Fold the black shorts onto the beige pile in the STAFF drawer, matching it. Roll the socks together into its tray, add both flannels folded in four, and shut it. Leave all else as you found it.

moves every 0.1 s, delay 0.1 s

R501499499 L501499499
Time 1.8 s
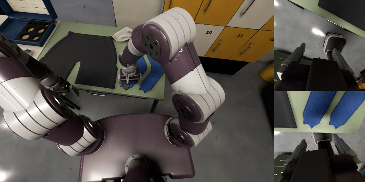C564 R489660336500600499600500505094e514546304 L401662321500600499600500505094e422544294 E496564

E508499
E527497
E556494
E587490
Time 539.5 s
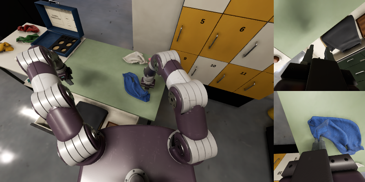C560 R518707370499600502402498522003e528591333 L383682373501600500532500405040e411580326 E500560

R517512493498505499500
R510507495
R504502498
hold
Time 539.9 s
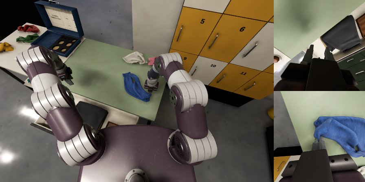C560 R524713367500600500404500527003e531594334 L383682373501600500532500405040e411580326 E500560

hold
hold
L520503506502495499500
L540508513504491497500
L547509515504489496500
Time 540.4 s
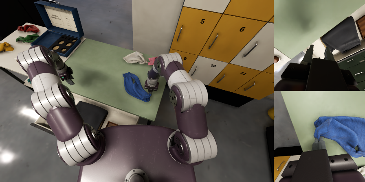C560 R524713367500600500404500527003e531594334 L386683375501600501535501406040e413580327 E500560

L546508515505489496500
L545508515505489496500
L545509515505489495500
L545509516505489495500
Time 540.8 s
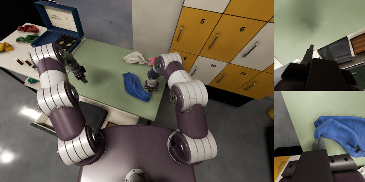C560 R524713367500600500404500527003e531594334 L406687381506599508551504414040e422580330 E500560

L546508515505489495500
R501499499 L546508516505489496500
L545508516506489496500
L545509515506489495500
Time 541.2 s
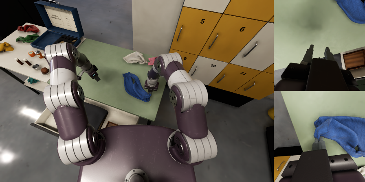C560 R524713367500600500404500527003e531594334 L426691388510598517565506424040e432581334 E500560

L545508515505489495500
L545508516505489495500
L545508516505489495500
L545509516505489496500
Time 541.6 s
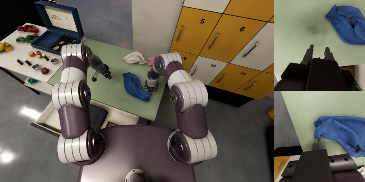C560 R524713367500600500404500527003e531594334 L445696395512596526577507437040e442585337 E500560

L545508516505489496500
L545508515505489495500
L545508515506489495500
L545508516506489496500
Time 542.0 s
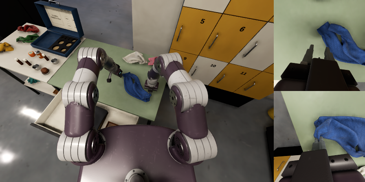C560 R524713367500600500404500527003e531594334 L464700402513593534587506452040e454591339 E500560

L541507515505490496500
L526504509503494497500
L510500503
hold
